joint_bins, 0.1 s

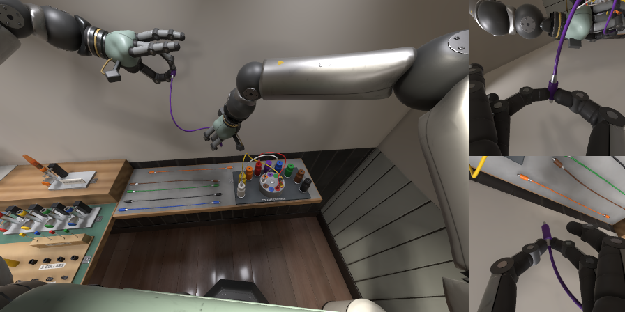R joints 114 10 -108 93 -52 1 46, 609 102 1107, 38 34 -86, -66 75 1, 1, tips 0 -8 144, 23 34 147, 0 11 148, -23 41 147. L joints 107 65 -79 92 -52 51 48, 582 207 1365, 19 -91 -37, 36 41 -83, 4, tips 0 18 130, 23 -87 141, 0 -3 133, -23 -77 145. Torso joints 786. Base. Camera 136 10 1513, 69 6 -72, 8 -100 0

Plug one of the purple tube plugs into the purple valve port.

128 142 128 137 130 130 120 0 128 128 128 128 128 128 128 128 128 128 128 128 127 125 131 132 115 118 161 0 128 128 128 128 128 128 128 128 128 128 128 128 128 128 128 128
